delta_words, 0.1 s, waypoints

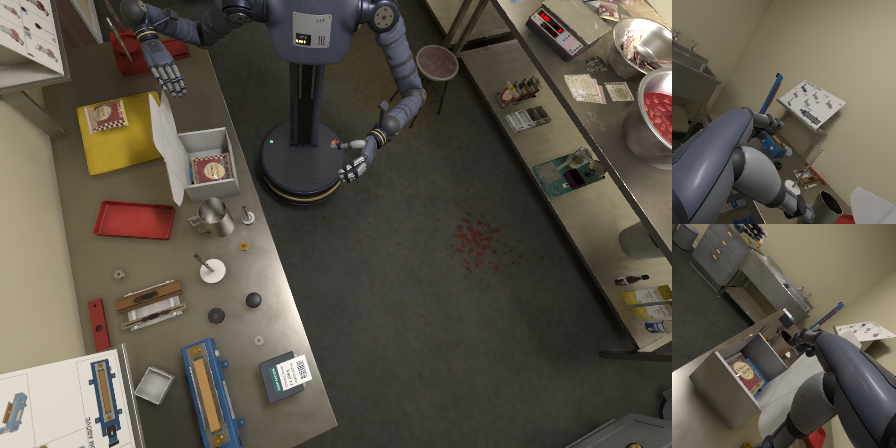R -422 951 799, 12 92 -37, 56 -37 -74, 96, tips 15 -23 117, 21 117 117, 4 117 118, -13 118 115, -28 114 95. L 108 892 524, -96 17 -24, -18 29 94, 96, tips 15 12 123, 21 -106 124, 4 -106 125, -13 -107 122, -28 -104 102. Base. Camera 2062, 11 94 33, 99 -11 0

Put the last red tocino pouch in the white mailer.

R left 113 up 3 away 28 tipnear 2 cw 10 tipleft 6t500500500m500500500r500500500l500499501 L right 0 B500500500
